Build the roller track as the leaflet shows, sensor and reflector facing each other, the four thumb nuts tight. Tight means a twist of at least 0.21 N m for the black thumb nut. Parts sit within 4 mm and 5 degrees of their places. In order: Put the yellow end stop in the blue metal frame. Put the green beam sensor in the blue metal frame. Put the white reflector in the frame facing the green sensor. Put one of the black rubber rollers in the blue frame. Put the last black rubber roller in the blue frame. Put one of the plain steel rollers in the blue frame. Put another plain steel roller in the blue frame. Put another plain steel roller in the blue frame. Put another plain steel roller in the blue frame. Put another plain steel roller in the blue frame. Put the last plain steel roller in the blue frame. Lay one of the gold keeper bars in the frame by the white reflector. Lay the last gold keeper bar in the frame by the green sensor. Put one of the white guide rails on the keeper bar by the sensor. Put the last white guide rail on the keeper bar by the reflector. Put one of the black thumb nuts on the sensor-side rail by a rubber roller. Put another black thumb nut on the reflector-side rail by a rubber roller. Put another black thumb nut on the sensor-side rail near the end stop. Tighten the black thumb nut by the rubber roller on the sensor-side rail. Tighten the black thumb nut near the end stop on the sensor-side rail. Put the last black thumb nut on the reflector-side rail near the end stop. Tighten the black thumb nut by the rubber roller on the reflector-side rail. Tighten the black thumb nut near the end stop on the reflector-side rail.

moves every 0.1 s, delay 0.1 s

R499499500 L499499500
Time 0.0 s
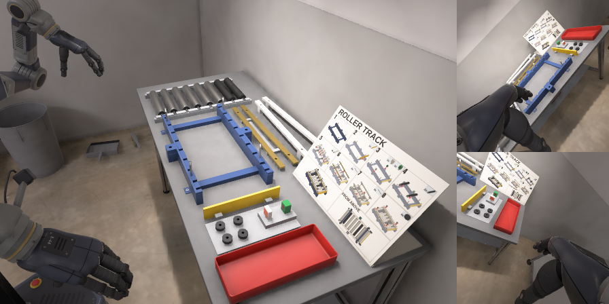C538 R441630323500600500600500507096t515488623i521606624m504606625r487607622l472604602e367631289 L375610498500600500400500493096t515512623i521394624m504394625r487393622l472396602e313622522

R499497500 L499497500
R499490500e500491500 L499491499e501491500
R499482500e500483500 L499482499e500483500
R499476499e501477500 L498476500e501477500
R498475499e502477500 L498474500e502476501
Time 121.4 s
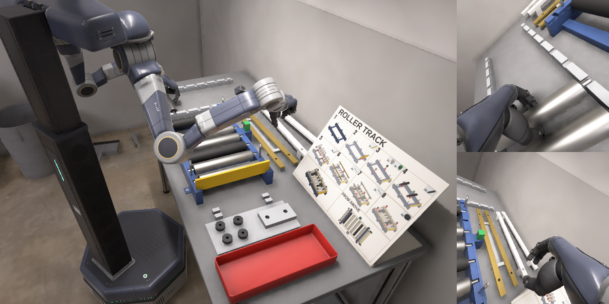C538 R541643477512597522546475585030t515524624i524569626m506569625r490540565l479539559e460636427 L422693603481598492409479464037t515481625i524429626m506429626r490459566l478461559e337654570

Lt500491498i499507498m500505498r500500499
Lt501481495i498513497m500511496r500500497l501500497
Lt502473492i498516496m500515495
Lr500500497
Li498516496r500500497l501500498
Ll501499498
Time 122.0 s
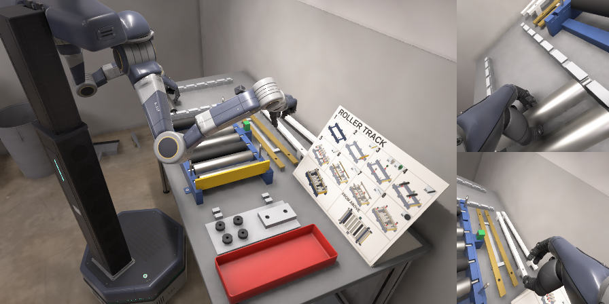C538 R541643477512597522546475585030t515524624i524569626m506569625r490540565l479539559e460636427 L422694603481598492409479464033t515478624i524430625m507430625r490460562l479461556e337654570

L499498500r500500497l500500498
Ll500500498
Lr500499497l500500498
hold
hold
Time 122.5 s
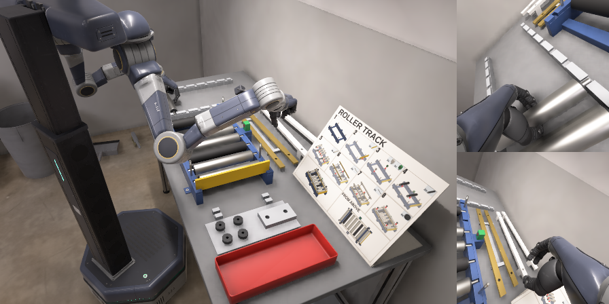C538 R541643477512597522546475585030t515524624i524569626m506569625r490540565l479539559e460636427 L422694603481598492409479464033t515478624i523430626m507430625r490459558l479460553e337654570

L498483500r500499498l500499499
L499467499
L502455496500502499500
L505449491499506499500i499516496m499514495r499499499l500499499
L510451483499511498500e510483529
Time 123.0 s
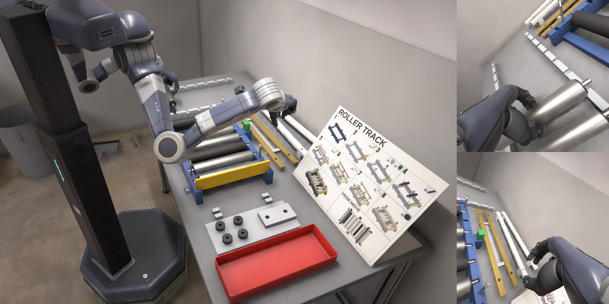C538 R541643477512597522546475585030t515524624i524569626m506569625r490540565l479539559e460636427 L423676602481598493408480467033t515478624i524430626m506430625r490458556l478459551e339650578

L514458476499515497500e512484526
L516468472498517497500e515487520
L518477470498518496500e516490515
L518484470498518496500
L517488471498518496500
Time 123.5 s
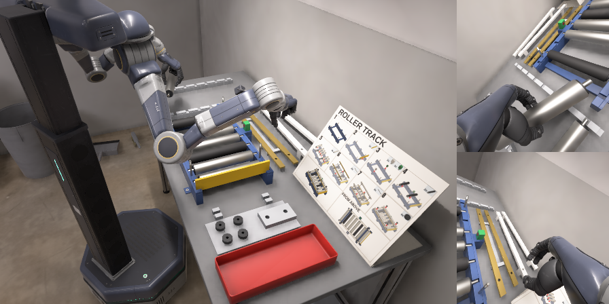C538 R541643477512597522546475585030t515524624i524569626m506569625r490540565l479539559e460636427 L432662589485599495401485495033t515479624i524430626m506430625r490457556l478458551e345645587

L517491471498518496500
L517493471498518496500
L518494471498518496500
L517496471498518496500
L517497471498518496500
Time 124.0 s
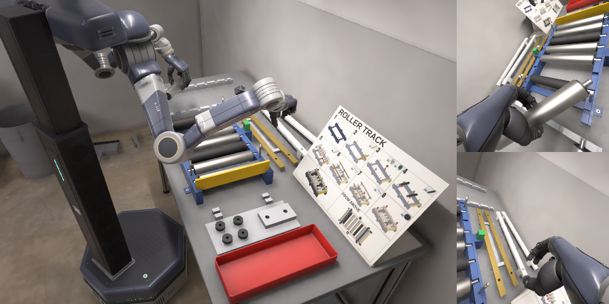C538 R541643477512597522546475585030t515524624i524569626m506569625r490540565l479539559e460636427 L442658573490599496405492529033t515479624i524430626m506430625r490457556l478458551e354642590

L517498471498518496500
L518498471498518495500e520492502
L517498471498518495500t504473492e521492502
L517498471498518496500e523492500
L517498471498518496500
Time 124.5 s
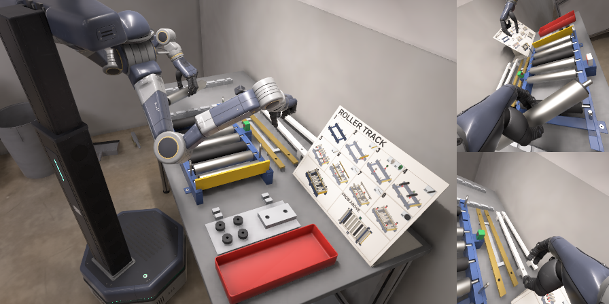C538 R541643477512597522546475585030t515524624i524569626m506569625r490540565l479539559e460636427 L453658557496600496420500560033t515479624i524431626m506430625r490457556l478458551e365638591

L517498471498518496500
L517498471498518496500
L517498471498518496500
L516499472498517496500
L515504475498516496500
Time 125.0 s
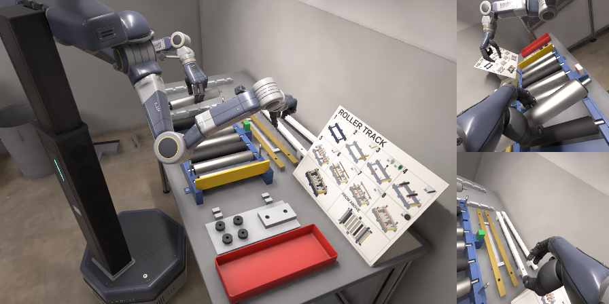C538 R541643477512597522546475585030t515524624i524569626m506569625r490540565l479539559e460636427 L464658542501600493446507584033t516479624i524431626m506430625r490457556l478458551e380633588

L513509478498514496500
L508516485499510497500
L503520491500505499500
L500513496500502500500
L499503499
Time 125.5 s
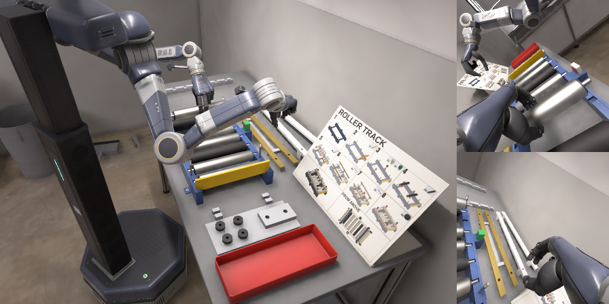C538 R541643477512597522546475585030t515524624i524569626m506569625r490540565l479539559e460636427 L470667533503600491463510592033t516479624i524431626m506431625r490457556l478458551e389633582

hold
hold
L499506500t501473492m499512496e500500501
L499515500499500500500e499502499
L499520501499501501500
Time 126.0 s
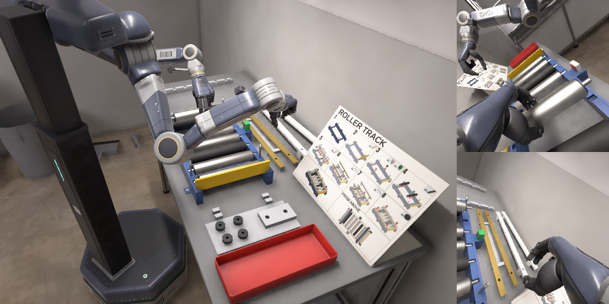C538 R541643477512597522546475585030t515524624i524569626m506569625r490540565l479539559e460636427 L470669533503599490463510592033t516479624i524431626m506430625r490457556l478458551e389633582

L499521500
L499521500
L499518500
L499515500
L498513500
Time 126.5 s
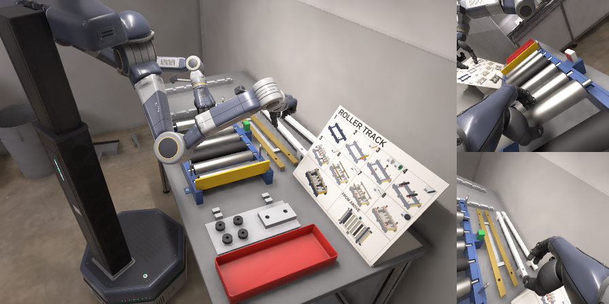C538 R541643477512597522546475585030t515524624i524569626m506569625r490540565l479539559e460636427 L471681533502599489464511593033t515479624i524431626m506430625r490457556l478458551e388636579

L498510500
L498506500
L499503499
hold
L498499500
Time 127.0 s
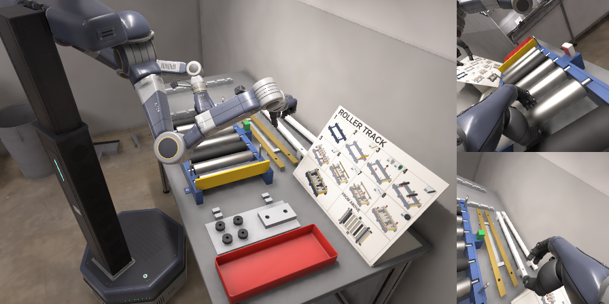C538 R541643477512597522546475585030t515524624i524569626m506569625r490540565l479539559e460636427 L471686533502599489464511593033t515479624i524430626m506430625r490457556l478458551e388637578

L498498501500501500500
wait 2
Lt502480495i498512497m500510497
Lt500493499i499504499m500503499
Lt500501500i500499500m500499500
Lt500502500i501498500m500498500
Lt500503500i500497500m500497500
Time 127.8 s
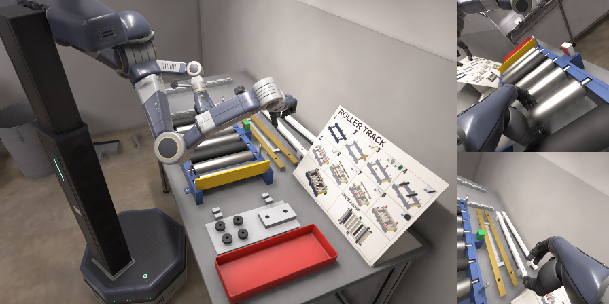C538 R541643477512597522546475585030t515524624i524569626m506569625r490540565l479539559e460636427 L470686533502599489464511593036t515480624i524429626m506429626r490457556l478458551e388637578

Lt500504500i500497500m500496500
Lt500502500i500496500r500500503l500501504
Lr500501504l500501503
L499500499t500499500i500499500r500502507l501502506
Lr500501504l501501503
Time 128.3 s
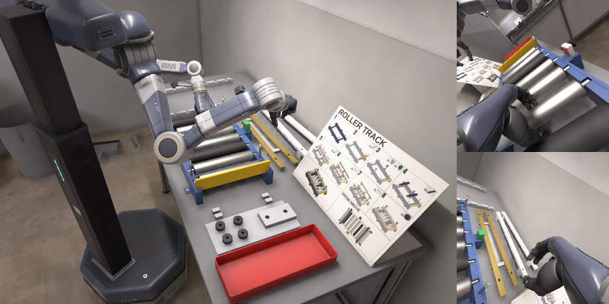C538 R541643477512597522546475585030t515524624i524569626m506569625r490540565l479539559e460636427 L470686533502599489464511593044t515484624i524424626m506424626r490458559l478459554e388637578

Li499501499m501499499r500499503l500500503
Lr500500502l500500502
Lr500500502
hold
L498492500t500508500i500491500m500489500r500501501l501500501
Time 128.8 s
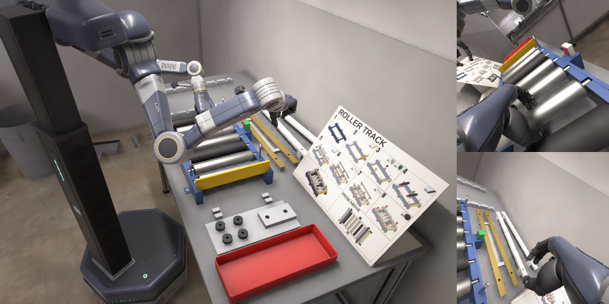C538 R541643477512597522546475585030t515524624i524569626m506569625r490540565l479539559e460636427 L471686533502599489464511593043t515483624i523425625m507425625r490459565l478461559e388637578

L498477502t500509500i500490500m500486500
L493470509500496500500m500491500r500501501
L484475517500490501500m500498501e479503517
L477486524501485501500m500502501e468510516
L474495527501482501500e462515510
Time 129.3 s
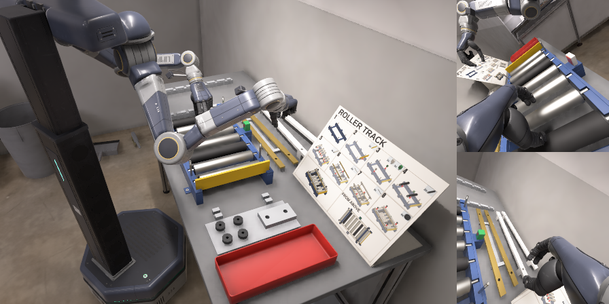C538 R541643477511597522546475585030t515524624i524569626m506569625r490540565l479539559e460636427 L465675540503599490452510587062t515492624i523415625m507414625r490460566l479461559e379639584

L473500527501481501500e459517503
L473501526501481502500e460517498
L474501526501481502500e462516494
L474501526501481501500e463516490
L473501526501481501500
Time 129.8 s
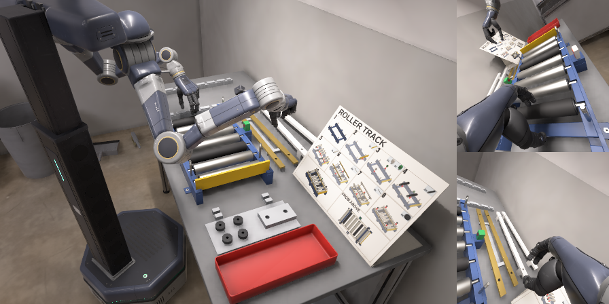C538 R541643477511597522546475585030t515524624i524569626m506569625r490540565l479539559e460636427 L451675554504600493424508564062t515492624i523415625m507415626r490460566l479461559e357648581

L473501527501481502500
L473501527501481502500
L473501527501481502500
L474501527501482502500
L474501527501482502500
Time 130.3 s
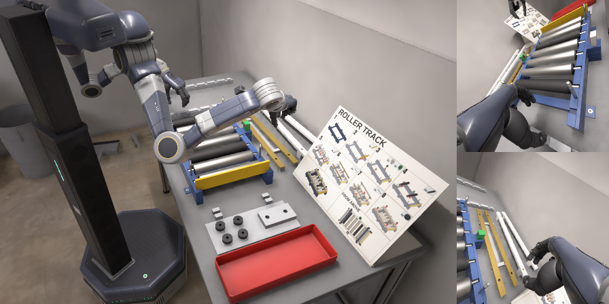C538 R541643477511597522546475585030t515524624i524569626m506569625r490540565l479539559e460636427 L438676567504600495407505536062t515492624i523415625m507415626r490460566l479461559e344655570

L473501527501481502500
L473502526502481502500
L473502526502481502500
L473501527501481502500
L473501527501482502500
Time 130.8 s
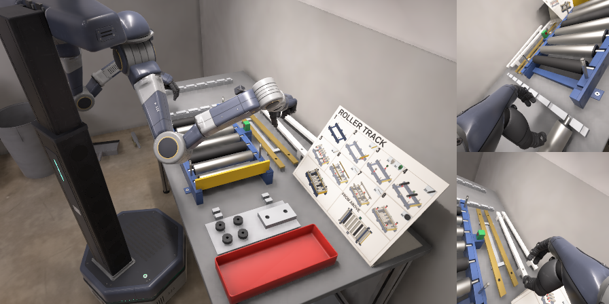C538 R541643477512597522546475585030t515524624i524569626m506569625r490540565l479539559e460636427 L423676582503600498400503500062t515492624i523415625m507415626r490460566l479461559e340660549

L474502527501482502500
L475503525501482501500
L477502523502484501500
L481506518501487501500
L487514512500491501500e515497480
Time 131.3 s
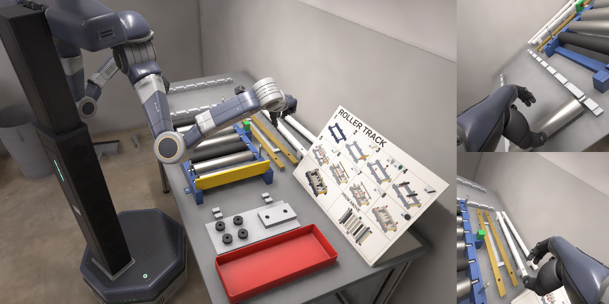C538 R541643477512597522546475585030t515524624i524569626m506569625r490540565l479539559e460636427 L410678596501600500406501466062t515492624i523415625m507415626r490460566l479461559e347661532

L492516507501495501500
hold
hold
hold
hold
L498506500499501500500t500495500i500506501m500505500
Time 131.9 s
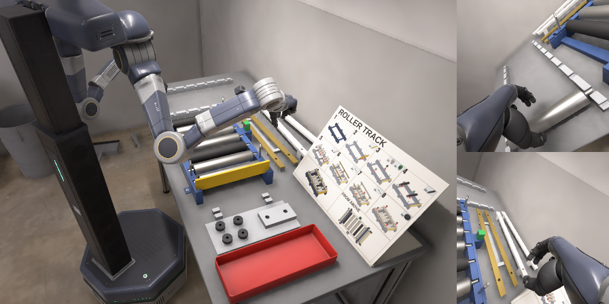C538 R541643477512597522546475585030t515524624i524569626m506569625r490540565l479539559e460636427 L408682598500600501407500462062t515492624i523415625m507415626r490460566l479461559e352660527

L498512500
L498515500t500495500i500505500m500505500
L499515500t500496500i500505500m500506500
L499514500t500496500i500505500m500506500
L499512499t499496500i500505500m500506500
